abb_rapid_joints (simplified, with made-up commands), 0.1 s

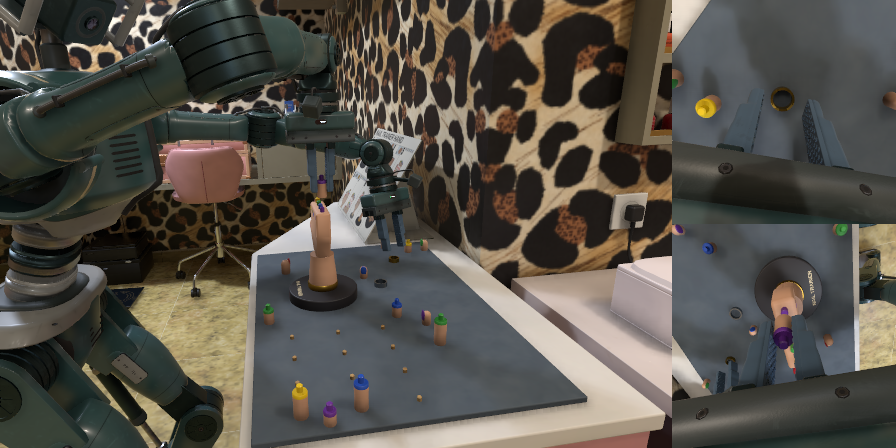R joints 110 26 -95 97 -72 92 -20, 442 -74 235, 0 0 -100, -100 0 0, 16. L joints 85 19 -98 56 98 -66 -25, 623 105 52, 13 -22 -97, -87 -50 0, 37. Torso joints 377. Base. Camera 355 -815 386, 14 95 -29, 99 -16 -3
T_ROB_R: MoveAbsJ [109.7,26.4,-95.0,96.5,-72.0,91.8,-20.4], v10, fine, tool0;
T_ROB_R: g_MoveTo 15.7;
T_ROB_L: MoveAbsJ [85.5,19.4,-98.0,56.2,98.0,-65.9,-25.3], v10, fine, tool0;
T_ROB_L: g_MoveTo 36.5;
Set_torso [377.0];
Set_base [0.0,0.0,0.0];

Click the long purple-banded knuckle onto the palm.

T_ROB_R: MoveAbsJ [109.1,26.5,-95.3,96.9,-72.6,91.2,-20.3], v30, fine, tool0;
T_ROB_R: g_MoveTo 0.0;
T_ROB_L: MoveAbsJ [85.4,19.4,-98.0,56.1,98.0,-66.0,-25.3], v10, fine, tool0;
